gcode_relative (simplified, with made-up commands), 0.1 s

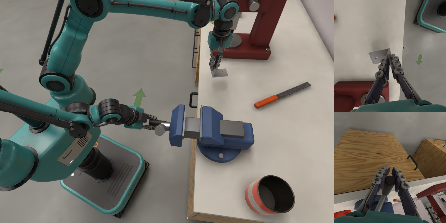R 426 230 0, 30 44 -85, -31 89 35, 19. L 570 556 113, 0 0 -100, -86 -50 0, 5. Camera 677 -68 687, -28 46 -84, 90 44 -5

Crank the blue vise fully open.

T1 G91 G1 X7.7 Y-19.5 Z7.7 A-0.3 B0.0 C0.1 S16.0
T2 G91 G1 X0.0 Y0.0 Z0.0 A0.0 B0.0 C0.0 S0.0
